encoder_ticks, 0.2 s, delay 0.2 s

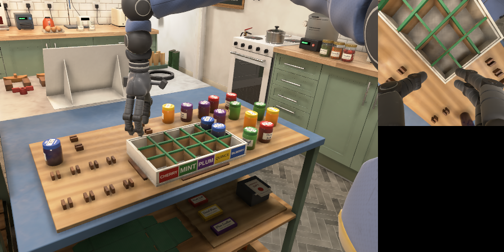R joints -15 101 3 111 -75 5 37, 536 -679 121, 0 0 -100, 23 97 0, 63, tips 0 -43 176, 15 42 178, -15 42 178. Torso joints 711. Base. Camera 424 172 525, -5 -90 -43, -100 3 5
1874,3194,2088,3314,1194,2103,2470,63,0,-43,176,15,42,178,-15,42,178,711,0,0,2048

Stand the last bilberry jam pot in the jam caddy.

1837,3220,2102,3309,1227,2118,2479,64,0,-44,176,15,43,178,-15,43,178,711,0,0,2048
